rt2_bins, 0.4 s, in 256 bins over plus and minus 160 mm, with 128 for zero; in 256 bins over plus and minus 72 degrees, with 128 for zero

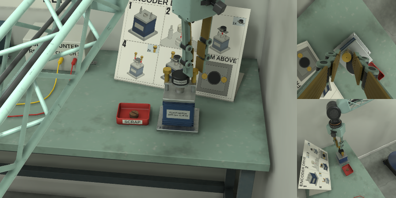R 1072 -288 199, 0 0 -100, -66 75 0, 33. Base. Camera -159 -307 909, 82 10 -56, 12 -99 0

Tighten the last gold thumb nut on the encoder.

0 128 128 128 128 128 189 208 128 128 128
